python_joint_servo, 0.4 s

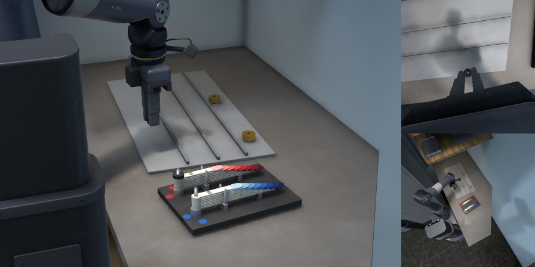R joints 54 6 104 0 70 28, 249 -253 849, 1 0 -100, -99 -14 -1, 18. Torso joints 293. Base. Camera -954 25 1402, 86 -27 -43, -31 -95 -1
arm.servo_j([0.935, 0.106, 1.807, 0.008, 1.226, 0.497])
arm.gripper.move(0.018)
torso.move(0.293)
base.move(0.000, 0.000, 0.000)

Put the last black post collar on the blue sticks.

arm.servo_j([1.216, -0.030, 1.906, 0.001, 1.268, 0.218])
arm.gripper.move(0.000)
